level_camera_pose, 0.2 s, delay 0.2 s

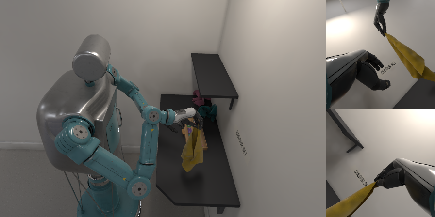R 164 592 640, 62 79 1, 76 -59 26, 0, tips 14 47 124, 22 50 126, 3 50 127. L 106 761 799, 74 54 -41, -47 84 26, 45, tips 15 -16 124, 21 -76 125, 4 -77 125. Base. Camera 961, 2 61 79, 100 -3 0
R541648410562579501576441526000t500500500i500500500m500500500 L526690450574554459453584526045t500500500i500500500m500500500 B500500500

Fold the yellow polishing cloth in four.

R542649410557581485581446520000t507537477i495470483m503483490
